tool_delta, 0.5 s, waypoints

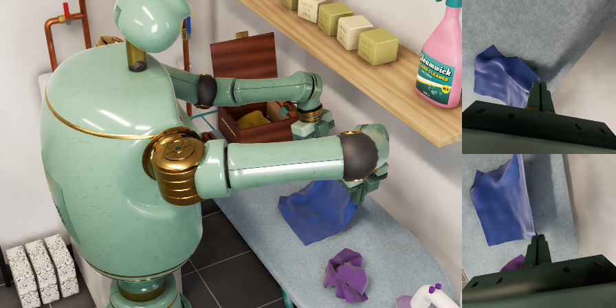R 306 1043 1277, 0 98 22, 90 -10 43, 2. L 227 1040 1451, 22 97 -12, 77 -10 63, 2. Base. Camera 2016, -1 58 82, 100 1 0

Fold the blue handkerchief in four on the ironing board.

R501493493499502500498 L501493492499502500498
